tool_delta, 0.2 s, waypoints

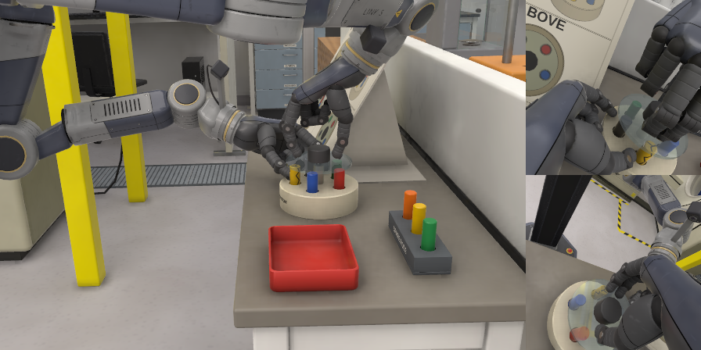R 74 241 785, 0 100 0, -95 0 30, 43, tips 15 17 124, 24 76 125, 6 76 125, -10 41 64, -21 39 57. L 57 289 827, 43 52 -74, -87 5 -48, 31, tips 21 -16 124, 18 -80 126, 6 -44 72, -9 -41 65, -21 -40 58. Base. Camera 332, -1 34 94, 100 3 0

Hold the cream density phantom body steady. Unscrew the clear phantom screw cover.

R500499501501500530501t500500500r500500501l500500501 L492502505498498499506t494505500i497498500m500500499r500500499l500500500 B500500500
